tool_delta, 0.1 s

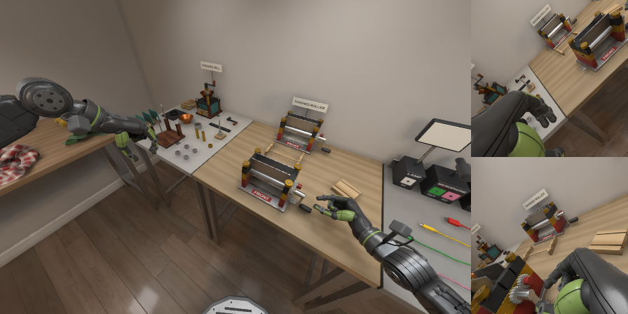R 274 463 293, -78 31 54, 57 0 82, 11, tips 15 25 125, 16 60 126, 6 44 74, -10 40 66, -21 39 60. L -274 318 369, 0 100 0, -70 0 -72, 36, tips 15 -21 125, 24 -72 125, 6 -73 126, -10 -41 66, -21 -39 60. Base. Camera 549, 0 67 74, 100 0 0

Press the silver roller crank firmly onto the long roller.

R498500506500511500493t500506500i501496500m500500500r500500500l500500500 L500500500500500500501t500500500m499500500r500500500l500500500
